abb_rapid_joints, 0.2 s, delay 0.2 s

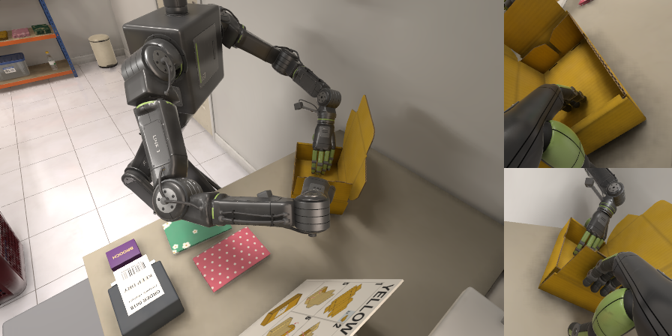R joints 32 42 -13 78 97 -93 -76, 471 -276 903, 4 29 -96, 8 95 29, 52, tips 15 10 125, 21 78 126, 4 77 126, -12 77 122, -27 80 109. L joints 57 25 -73 81 82 -58 -41, 479 18 817, 1 3 -100, -7 100 3, 96, tips 15 15 122, 21 -109 122, 4 -109 124, -12 -110 120, -28 -107 101. Torso joints 441. Base. Camera 441 -768 1460, -19 71 -67, 97 26 0
T_ROB_R: MoveAbsJ [31.5,41.6,-13.2,77.7,97.3,-92.6,-75.9], vmax, fine, tool0;
T_ROB_R: g_MoveTo 51.8;
T_ROB_R: Set_thumb [14.8,10.4,124.9];
T_ROB_R: Set_index [20.5,77.7,125.6];
T_ROB_R: Set_middle [3.8,76.7,125.5];
T_ROB_R: Set_ring [-12.5,77.5,121.7];
T_ROB_R: Set_little [-27.2,79.7,109.2];
T_ROB_L: MoveAbsJ [56.9,25.1,-73.1,80.8,82.2,-58.1,-40.9], vmax, fine, tool0;
T_ROB_L: g_MoveTo 96.0;
T_ROB_L: Set_thumb [14.7,15.1,121.7];
T_ROB_L: Set_index [21.0,-108.6,122.5];
T_ROB_L: Set_middle [4.2,-109.4,123.6];
T_ROB_L: Set_ring [-12.2,-109.8,120.3];
T_ROB_L: Set_little [-28.3,-106.9,100.6];
Set_torso [440.9];
Set_base [0.0,0.0,0.0];

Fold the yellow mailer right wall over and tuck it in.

T_ROB_R: MoveAbsJ [31.6,41.2,-13.0,77.6,97.8,-92.6,-75.6], vmax, fine, tool0;
T_ROB_R: g_MoveTo 18.8;
T_ROB_R: Set_thumb [15.9,33.5,120.8];
T_ROB_R: Set_index [20.5,64.4,122.6];
T_ROB_R: Set_middle [3.9,70.4,123.5];
T_ROB_R: Set_ring [-12.5,77.2,121.7];
T_ROB_R: Set_little [-27.2,79.6,109.2];
T_ROB_L: MoveAbsJ [57.2,24.1,-74.3,79.3,81.2,-59.2,-40.2], vmax, fine, tool0;
T_ROB_L: Set_thumb [15.5,15.1,121.2];
T_ROB_L: Set_index [21.0,-108.6,122.4];
T_ROB_L: Set_middle [4.1,-111.1,124.8];
T_ROB_L: Set_ring [-12.2,-110.1,120.2];
T_ROB_L: Set_little [-28.6,-108.3,99.6];
